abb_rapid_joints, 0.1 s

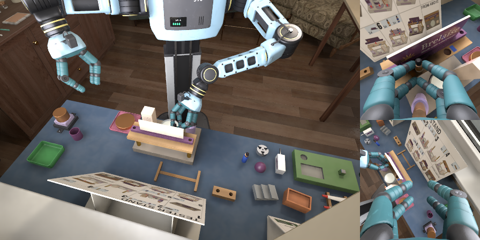R joints 114 74 -90 99 -76 86 -101, 508 -334 404, 36 26 -90, 62 -79 2, 28, tips 19 -22 131, 19 22 131, -19 22 131, -19 -22 131. L joints 78 25 -98 104 -133 46 -47, 497 -80 163, 44 -52 -74, -78 -62 -3, 8, tips 19 10 131, 19 -14 130, -19 -10 128, -19 -1 127. Torso joints 756. Base. Camera 982 -117 792, -63 6 -77, 10 100 0
T_ROB_R: MoveAbsJ [114.4,74.2,-90.4,99.2,-75.6,85.5,-100.8], vmax, fine, tool0;
T_ROB_R: g_MoveTo 28.2;
T_ROB_R: Set_thumb [18.6,-22.0,130.8];
T_ROB_R: Set_index [18.6,22.5,131.1];
T_ROB_R: Set_middle [-18.6,22.1,131.0];
T_ROB_R: Set_ring [-18.6,-21.9,131.3];
T_ROB_L: MoveAbsJ [77.7,24.8,-97.9,103.6,-133.4,45.8,-47.5], vmax, fine, tool0;
T_ROB_L: g_MoveTo 7.9;
T_ROB_L: Set_thumb [19.1,9.7,130.7];
T_ROB_L: Set_index [18.6,-14.4,130.0];
T_ROB_L: Set_middle [-18.6,-10.5,128.5];
T_ROB_L: Set_ring [-18.6,-0.7,127.0];
Set_torso [755.9];
Set_base [0.0,0.0,0.0];

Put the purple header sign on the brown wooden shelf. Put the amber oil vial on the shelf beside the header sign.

T_ROB_R: MoveAbsJ [114.3,74.2,-90.4,99.1,-75.7,85.5,-100.9], vmax, fine, tool0;
T_ROB_R: g_MoveTo 28.0;
T_ROB_R: Set_thumb [18.6,-21.8,130.8];
T_ROB_R: Set_index [18.6,22.4,131.2];
T_ROB_R: Set_middle [-18.6,22.1,131.1];
T_ROB_R: Set_ring [-18.6,-22.2,131.4];
T_ROB_L: MoveAbsJ [77.7,24.5,-97.9,103.4,-133.2,45.9,-47.6], vmax, fine, tool0;
T_ROB_L: g_MoveTo 0.0;
T_ROB_L: Set_thumb [18.6,-1.3,125.7];
T_ROB_L: Set_index [19.1,4.1,120.5];
T_ROB_L: Set_middle [-18.6,3.0,121.5];
T_ROB_L: Set_ring [-18.6,-12.7,119.5];
Set_base [0.1,0.0,0.0];
